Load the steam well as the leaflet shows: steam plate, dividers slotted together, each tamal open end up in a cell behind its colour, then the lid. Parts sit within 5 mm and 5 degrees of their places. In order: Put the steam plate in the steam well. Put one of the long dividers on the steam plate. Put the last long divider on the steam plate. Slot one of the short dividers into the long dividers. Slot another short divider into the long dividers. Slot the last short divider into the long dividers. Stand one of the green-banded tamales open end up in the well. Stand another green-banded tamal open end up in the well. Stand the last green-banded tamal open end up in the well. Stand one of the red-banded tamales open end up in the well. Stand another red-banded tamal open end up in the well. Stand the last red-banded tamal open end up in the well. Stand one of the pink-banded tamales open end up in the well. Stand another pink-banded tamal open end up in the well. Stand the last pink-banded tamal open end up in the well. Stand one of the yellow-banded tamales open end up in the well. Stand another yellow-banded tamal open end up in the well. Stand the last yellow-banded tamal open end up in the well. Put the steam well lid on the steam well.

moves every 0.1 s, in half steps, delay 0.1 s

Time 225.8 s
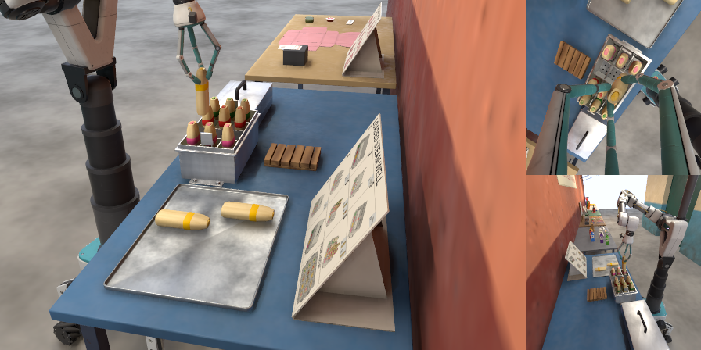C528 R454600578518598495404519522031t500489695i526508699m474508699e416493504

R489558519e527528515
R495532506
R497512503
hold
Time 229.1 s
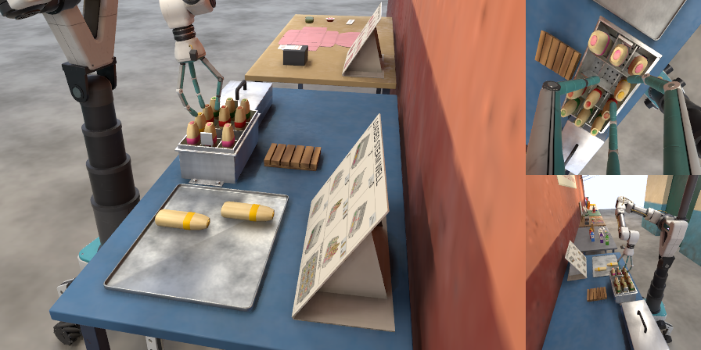C528 R454621577519598496404519521060t500464700i532518699m468518699e424505507

R564474391
R566488386
R568502384
R566514386
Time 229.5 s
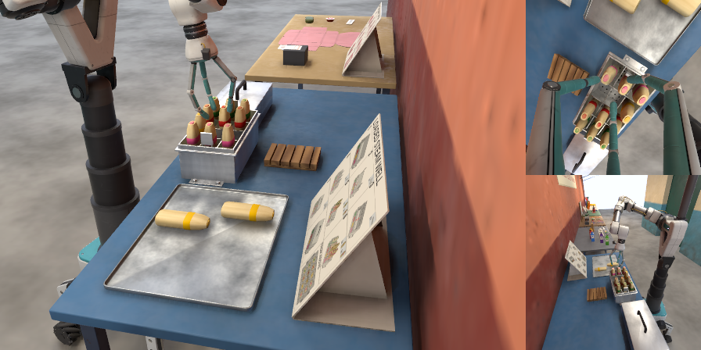C528 R464617559518598497404519521060t500464700i532518699m468518699e414504494

R566526386e463540450
R566534388500502500500e473542461
R564544391
R561550394
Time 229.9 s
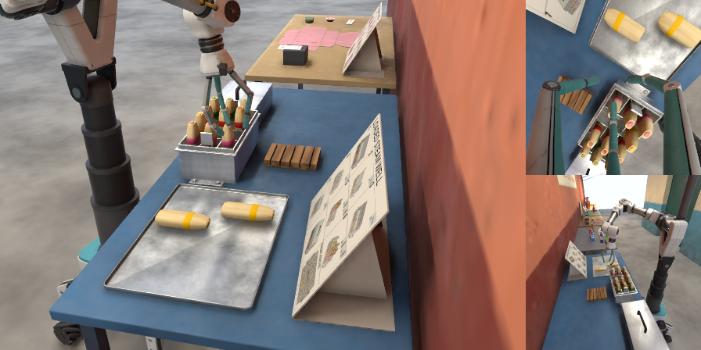C528 R476621539518598497404518522060t500464700i532518699m468518699e407510485

R560560396
R560564399498500499500
R558572402
R556574406
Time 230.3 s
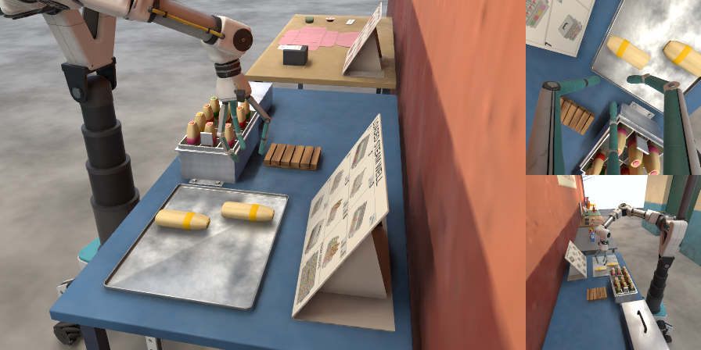C528 R486632521517598497404518522060t500464700i532518699m468518699e405520481

R551578412
R548574420498500499500
R536562439
R525544458
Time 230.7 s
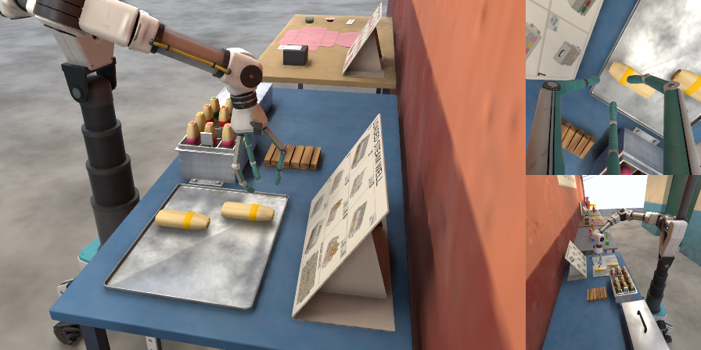C528 R495646505517599497404517522060t500464700i532518699m468518699e408534480

R513524479
hold
hold
hold
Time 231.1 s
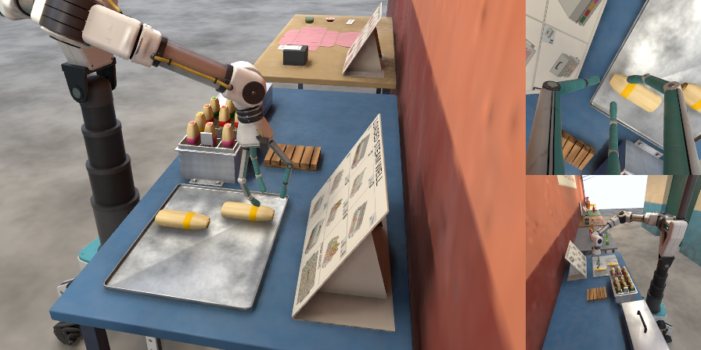C528 R497650502517598497404518522060t500464700i532518699m468518699e408537481

hold
R499510502e505502504
R497524500499500502500e508514506
R496544499e511526509
R494556500t500503500i498499500m502499500
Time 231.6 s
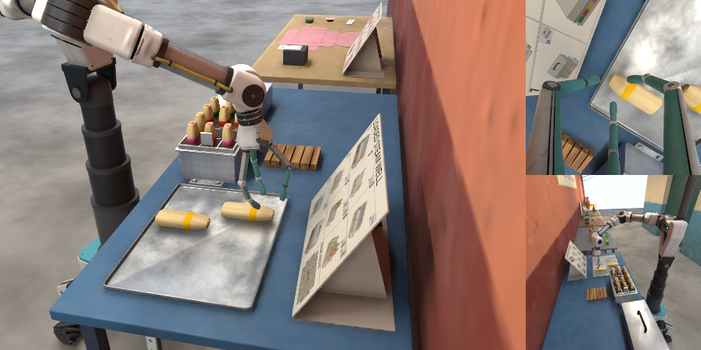C528 R497652501517598496404518522060t500464700i532518699m468518699e409537481

R496554502t500505500i496498500m504498500
R497544503500502500500t500505500i496498500m504498500
R500524503t500504500i496498500m504498500
Rt500502499m503498499
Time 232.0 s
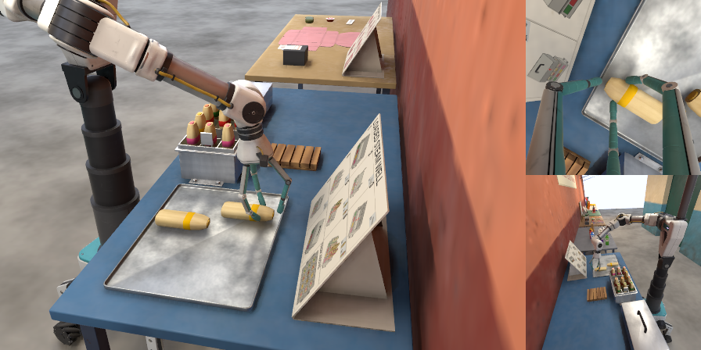C528 R496661501517599496404517522052t500469700i529516699m471516699e411542483

Rt500506498i492496498m509496498
Rt500506498i490495497m510495497
Rt500506499i489495498m511495498
Rm511496498
